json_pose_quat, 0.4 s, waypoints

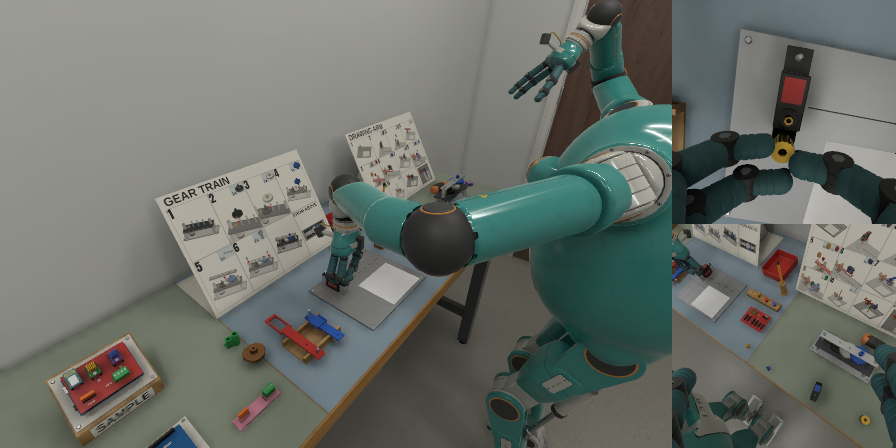R 286 -199 407, 45 44 -78, 61 -79 -9, 126, tips 0 -75 146, 12 74 147, -12 74 147. L 439 400 52, 0 0 -100, 14 -99 0, 2, tips 0 12 129, 12 -14 131, -12 -1 127. Base. Camera 31 897 589, 57 -64 -51, -76 -65 -2
{"right": {"position": [0.286, -0.199, 0.407], "rotation": [0.149, -0.897, -0.289, -0.299], "gripper": 0.126, "thumb": [0.000, -0.075, 0.146], "index": [0.012, 0.074, 0.147], "middle": [-0.012, 0.074, 0.147]}, "left": {"position": [0.439, 0.400, 0.052], "rotation": [0.002, -0.998, -0.070, 0.002], "gripper": 0.002, "thumb": [0.000, 0.012, 0.129], "index": [0.012, -0.014, 0.131], "middle": [-0.012, -0.001, 0.127]}, "base": [0.000, 0.000, 0.000]}

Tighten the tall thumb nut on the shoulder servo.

{"left": {"position": [0.442, 0.407, 0.051], "rotation": [0.000, -0.929, 0.371, 0.002], "gripper": 0.000, "thumb": [0.000, 0.006, 0.126], "index": [0.012, -0.005, 0.127], "middle": [-0.012, -0.002, 0.127]}}
